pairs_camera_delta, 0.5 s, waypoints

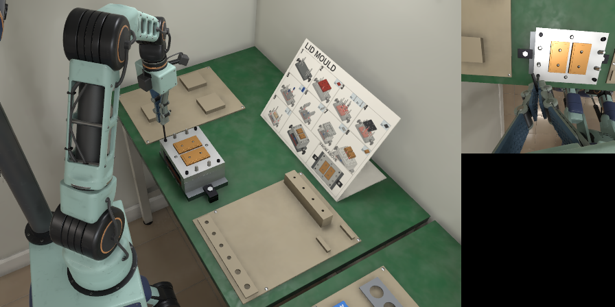R -194 -105 1301, -1 68 74, 75 49 -45, 4. Base. Camera 1059, 1 -68 -73

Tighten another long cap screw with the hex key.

position x=+0 y=+5 z=+6 rotation rx=-0.3 ry=+4.4 rz=+5.1 grip=-4
